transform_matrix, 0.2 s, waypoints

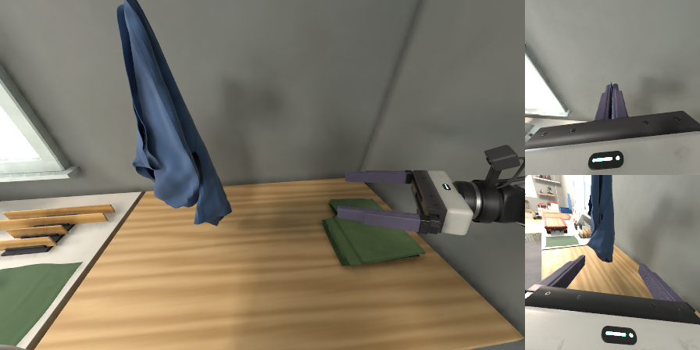R 502 -42 1114, 12 96 -26, 99 -13 0, 128. L 462 379 1465, 76 61 -24, 62 -78 -1, 4. Base. Head 20 33. Camera 154 31 1355, 79 29 -54, 34 -94 0
right matrix: 0.033 0.992 0.122 0.502 0.255 -0.127 0.958 -0.042 0.966 -0.001 -0.258 1.114; gripper: 0.128
left matrix: 0.196 0.623 0.757 0.462 0.141 -0.782 0.607 0.379 0.970 -0.012 -0.241 1.465; gripper: 0.004
base: 0.000 0.000 0.000
head: 0.350 0.575

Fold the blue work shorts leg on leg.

right matrix: 0.033 0.992 0.122 0.502 0.256 -0.127 0.958 -0.042 0.966 -0.001 -0.258 1.114
left matrix: 0.170 0.714 0.680 0.459 0.160 -0.701 0.695 0.390 0.972 -0.009 -0.233 1.464; gripper: 0.000
